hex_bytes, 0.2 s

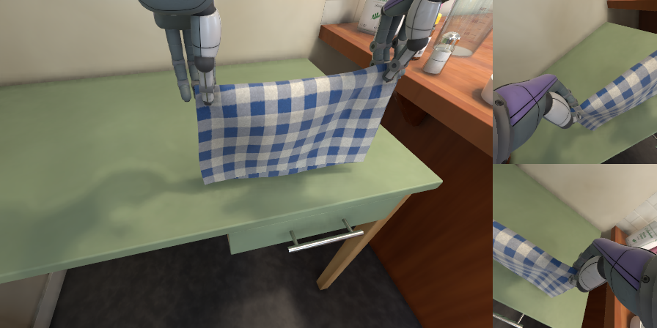R 213 143 331, 3 99 -10, -23 10 97, 0, tips 16 44 122, 20 59 125, 4 57 125, -12 53 122. L -51 144 268, 2 99 -10, 19 -10 -98, 2, tips 16 -42 123, 21 -58 125, 4 -58 125, -12 -54 122. Base. Head 6 46. Camera 1148, 0 72 70, 100 0 0

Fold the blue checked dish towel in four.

804873898800800800FFF8008008008008008008008008008008008007FA78E896800800800FFF800800800800800800800800800800800800800800800800800
